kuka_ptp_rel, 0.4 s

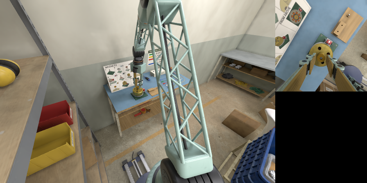R joints 18 40 100 0 41 -134, 779 -239 139, -1 1 -100, -90 -43 1, 41. Torso joints 165. Base. Camera 54 168 745, 67 -37 -64, -49 -87 0

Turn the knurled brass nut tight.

PTP_REL {A1 0.02, A2 -0.05, A3 0.12, A4 0.09, A5 -0.18, A6 -28.75}
GRIP(1.4)
